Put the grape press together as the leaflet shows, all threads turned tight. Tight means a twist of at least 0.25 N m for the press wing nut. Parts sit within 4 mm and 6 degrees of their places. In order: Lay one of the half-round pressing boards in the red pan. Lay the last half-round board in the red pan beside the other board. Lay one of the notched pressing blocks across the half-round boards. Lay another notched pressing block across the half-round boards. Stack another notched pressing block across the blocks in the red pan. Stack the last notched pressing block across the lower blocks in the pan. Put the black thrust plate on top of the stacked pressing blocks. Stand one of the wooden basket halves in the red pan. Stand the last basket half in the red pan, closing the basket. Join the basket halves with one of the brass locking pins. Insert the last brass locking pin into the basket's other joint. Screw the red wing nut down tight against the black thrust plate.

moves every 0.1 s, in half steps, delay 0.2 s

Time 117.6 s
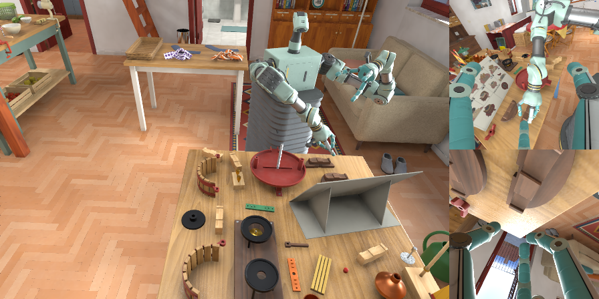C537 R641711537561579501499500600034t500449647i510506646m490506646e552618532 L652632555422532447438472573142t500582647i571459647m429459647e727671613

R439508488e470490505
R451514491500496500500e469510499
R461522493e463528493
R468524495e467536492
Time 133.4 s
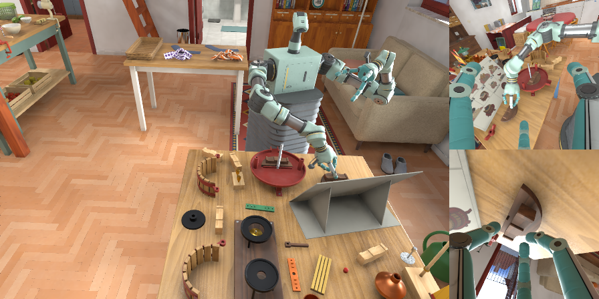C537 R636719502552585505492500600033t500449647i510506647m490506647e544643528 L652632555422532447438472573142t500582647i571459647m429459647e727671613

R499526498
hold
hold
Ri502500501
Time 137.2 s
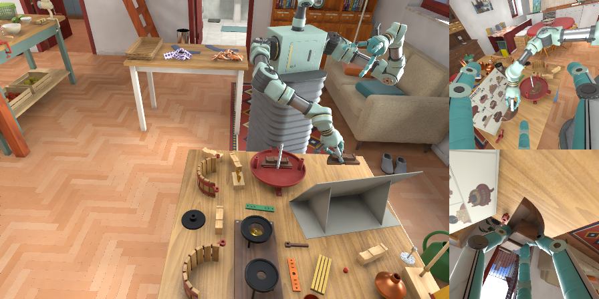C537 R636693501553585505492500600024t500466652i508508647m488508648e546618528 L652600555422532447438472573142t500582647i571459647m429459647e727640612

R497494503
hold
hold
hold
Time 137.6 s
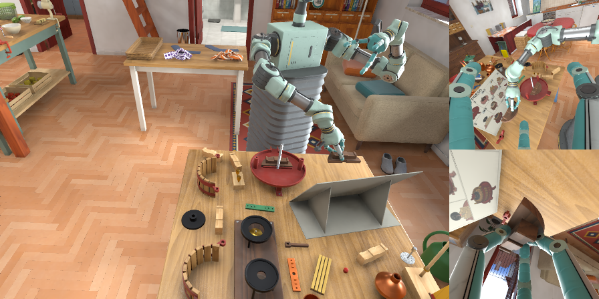C537 R636691502553585505492499600024t500466652i508508647m488508648e546614528 L652598555422532447438472573142t500582647i571459647m429459647e727637613

R491486496505508503500
R484478488510518509500
R476472480519534515500
R472474479526548520500
R468478478529558525500
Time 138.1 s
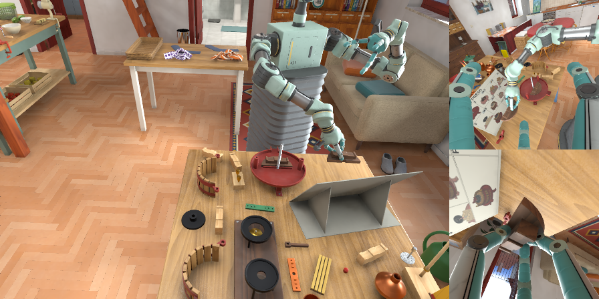C537 R635690500551586505497496600024t500466652i508508647m488508648e546613528 L652598555422532447438472573142t500582647i571459647m429459647e727637613

R464480479529564527500
R463484481528566529500e531474501
R461484481526568529500e524484502
R459488482524570528500e523498499
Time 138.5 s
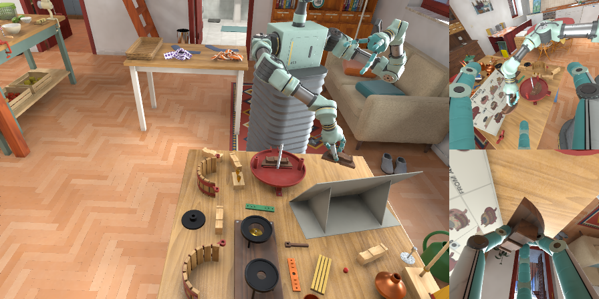C537 R630687497541591504527483595024t500466652i508508647m488508648e549607528 L652598555422532447438472573142t500582647i571459647m429459647e727637613

R459488480522570528500e522498501
R459492482520570527500e522502501
R459494482518572527500e527502500
R458494484514572528500e529504499
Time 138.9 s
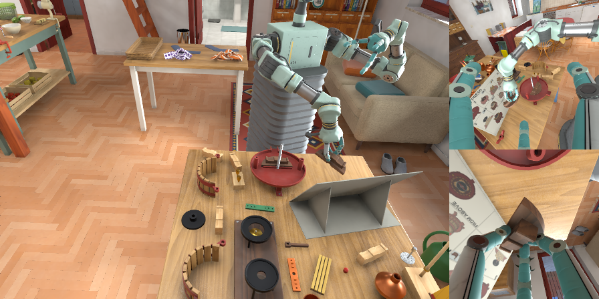C537 R624686493528596504562479576024t500466652i508508647m488508648e552604528 L652598555422532447438472573142t500582647i571459647m429459647e727637613

R458496484512574527500e531504499
R458496484510574529500e526510502
R456498486508574528500e531508501
R456498486504574528500e527512500
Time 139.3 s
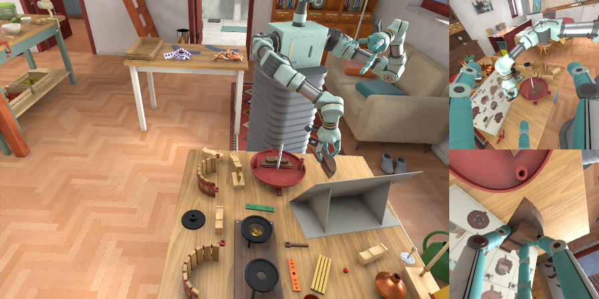C537 R618686490515599503588485545024t500466652i508508647m488508648e555603528 L652598555422532447438472573142t500582647i571459647m429459647e727636613

R456500488502574527500e529510500
R457500490498574528500e524514502
R455502492498574528500e526516502
R454504494494574527500e520520501
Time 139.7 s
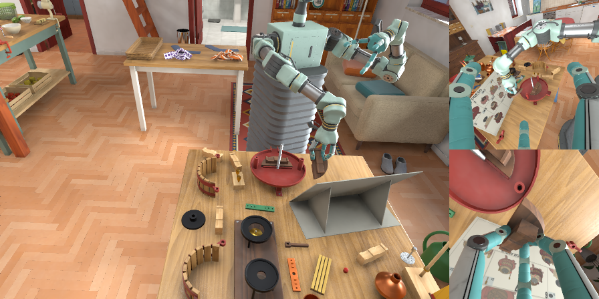C537 R611686488501600503600499507024t500466652i508508647m488508648e558604529 L652598555422532447438472573142t500582647i571459647m429459647e727636613

R454504494492574527500e522518501
R453504497489574528500e518522502
R453504499485574527500e518518500
R451508501483574527500
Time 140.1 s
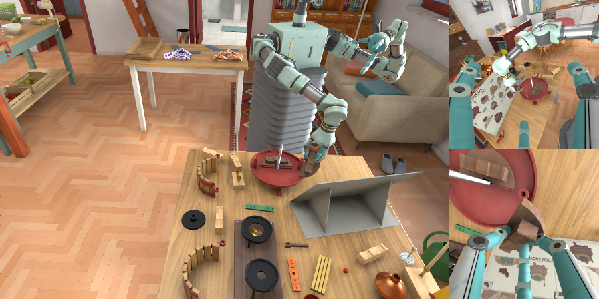C537 R604687486487599502594513468024t500466652i508508647m488508648e560605529 L652598555422532447438472573142t500582647i571459647m429459647e727637613

R450508503482572527500e516518500
R450510503479572528500e516518504
R450512505477570528500e514524501
R450512505473570527500e512522501
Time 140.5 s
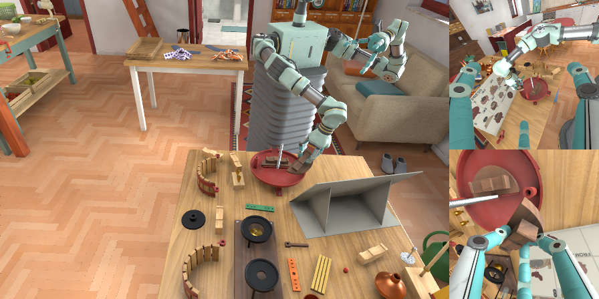C537 R596689486474597501572520434024t500466652i508508647m488508648e561607529 L652598555422532447438472573142t500582647i571459647m429459647e727636613

R450514505471570526500e510530500 Le498502500
R451518509469568526500e510530500
R450522511467566527500e508538502
R452524511467562525500
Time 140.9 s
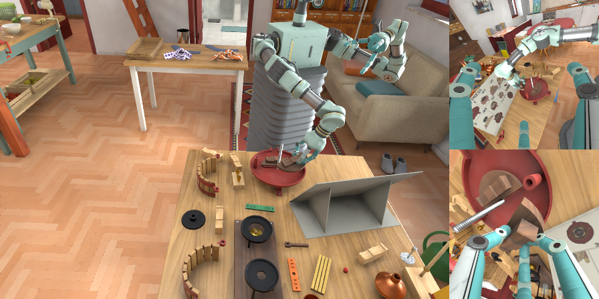C537 R589691486461592501540518410024t500466652i508508647m488508648e562609529 L652598555422532447438472573142t500582647i571459647m429459647e727636613

R454532514470556524500e507540504
R459546517476540517500e500550502
R469558519485524511500
R480560516
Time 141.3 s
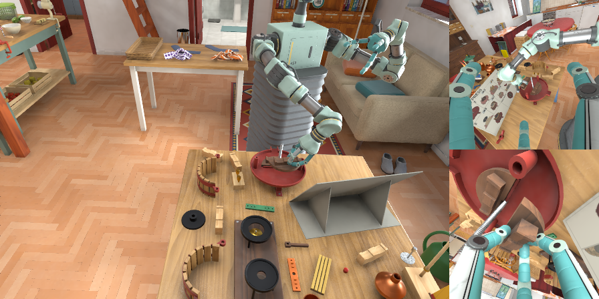C537 R581696487449586501507505400024t500466652i508508647m488508648e562614529 L652598555422532447438472573142t500582647i571459647m429459647e727637612

R488554509
R495536505
hold
hold
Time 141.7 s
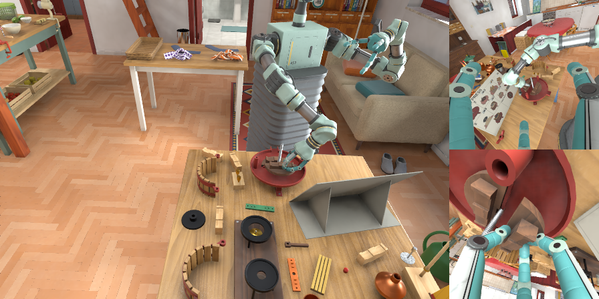C537 R578705489447585500500500400024t500466652i508508647m488508648e561621529 L652598555422532447438472573142t500582647i571459647m429459647e727637613

hold
hold
R500510510
R500522518500498500500
R500530525500496500500
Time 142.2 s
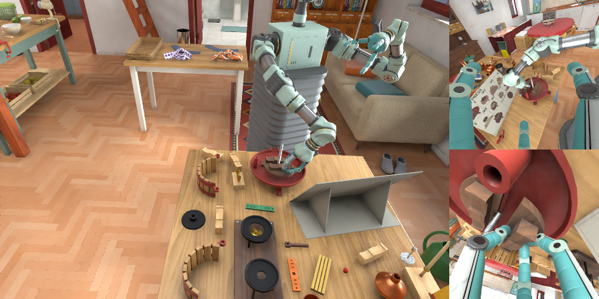C537 R578707489447585500500500400024t500466652i508508647m488508648e562623529 L652598555422532447438472573142t500582647i571459647m429459647e727637613

R500526525
R500516516
hold
hold
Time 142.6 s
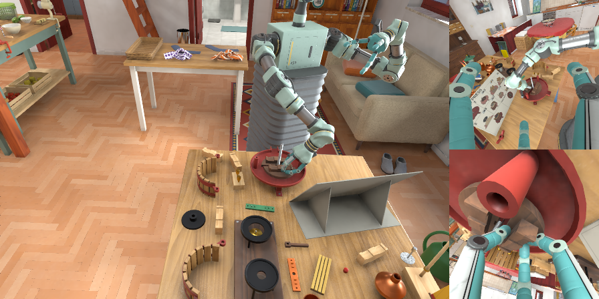C537 R578711492447585499502500400024t500466652i508508647m488508648e561625530 L652598555422532447438472573142t500582647i571459647m429459647e727637613

R499498504
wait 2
R495496505502500500500
R492496506
R492496506502502500500
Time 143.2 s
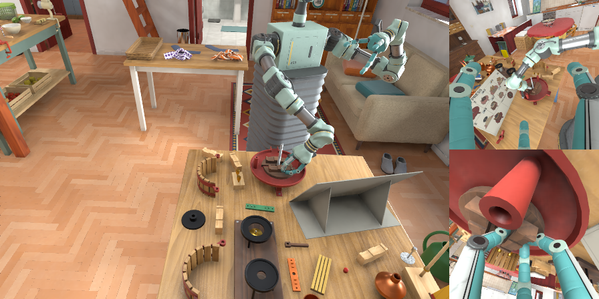C537 R579712493447585499502500400024t500466652i508508647m488508648e561626530 L652598555422532447438472573142t500582647i571459647m429459647e727637613

R492498506502502500500
hold
hold
hold
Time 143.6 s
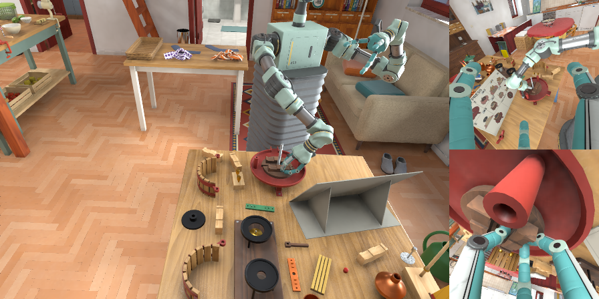C537 R578712493446584501501502400024t500466652i508508647m488508648e561625530 L652598555422532447438472573142t500582647i571459647m429459647e727637613

hold
Rt500489499i506503500m494503500
Rt500492498
Rt500493497m495504499
Rt500489498i505504499m494505500
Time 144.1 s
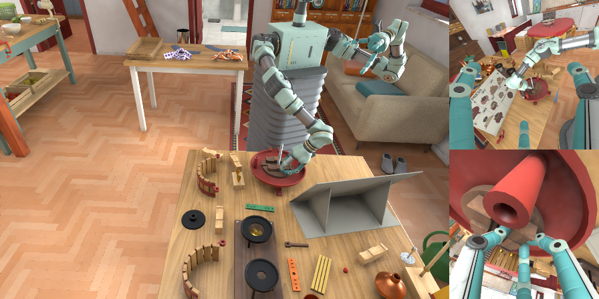C537 R577712493446584501501502400028t500463651i510508647m486508648e561626530 L652598555422532447438472573142t500582647i571459647m429459647e727637613

Rt500492499i505504499
Rt500495501i505504499m497502501
Ri508505501m499500501
Ri511505503
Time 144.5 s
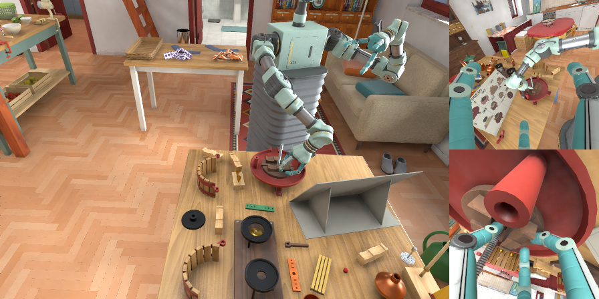C537 R577712493446584501501502400045t500452649i514512645m480513648e561626530 L652598555422532447438472573142t500582647i571459647m429459647e727637613

Ri511504504
Ri509501504
Ri506499503
Ri504497503
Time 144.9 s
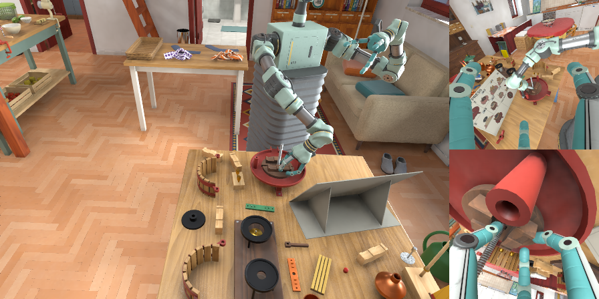C537 R577712493446584501501502400047t500452650i517514645m479513649e561625530 L652598555422532447438472573142t500582647i571459647m429459647e727637613

Ri504497503
Ri503497503
R497498505i505498503
R495478505i508500503
